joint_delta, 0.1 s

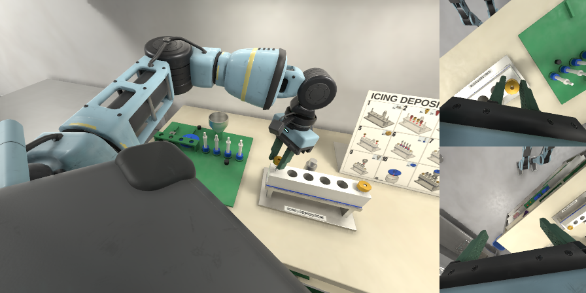R joints 4 131 41 106 -44 98 -141, 349 -314 1305, 0 0 -100, 0 100 0, 110. L joints 118 39 -102 97 105 -92 39, 462 207 1042, -17 6 -98, 31 95 0, 29. Torso joints 481. Base. Head 48 43. Camera 115 62 1409, 49 55 -68, 75 -67 0

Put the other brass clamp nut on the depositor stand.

L498503500505497504501488 B500500500 E500500
